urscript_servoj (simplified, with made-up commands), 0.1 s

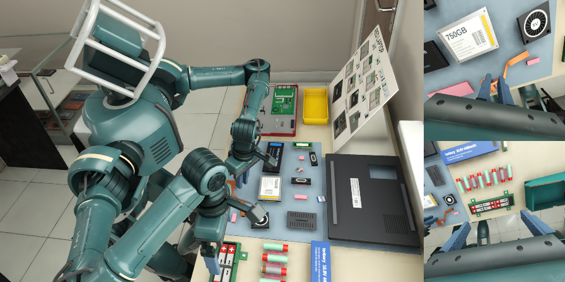R joints 114 71 -82 114 -68 115 -131, 351 -325 254, -1 0 -100, 0 -100 0, 110. L joints 85 19 -88 112 92 -90 61, 325 6 54, -12 -2 -99, -53 -84 8, 15. Torso joints 267. Base. Camera 507 -690 866, -26 71 -66, 97 21 -15
right: servoj([1.9876, 1.2323, -1.4235, 1.9867, -1.1931, 2.0033, -2.2914])
right: rq_move(0)
left: servoj([1.4788, 0.3304, -1.5410, 1.9607, 1.6140, -1.5779, 1.0601])
left: rq_move(220)
set_torso([0.267])
set_base([0.000, 0.000, 0.0000])

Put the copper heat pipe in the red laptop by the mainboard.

left: servoj([1.4472, 0.2756, -1.5309, 1.8852, 1.6497, -1.5632, 1.0903])
